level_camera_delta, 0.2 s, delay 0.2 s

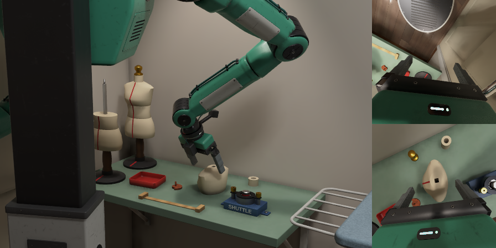R 70 569 1684, 35 88 31, 69 -2 -72, 110. L -338 461 1567, 0 100 0, -99 0 17, 110. Base. Camera 659, 0 25 97, 100 -1 0

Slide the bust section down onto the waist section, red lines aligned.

R509545511500501500501 L500500500500500500500 B500500500
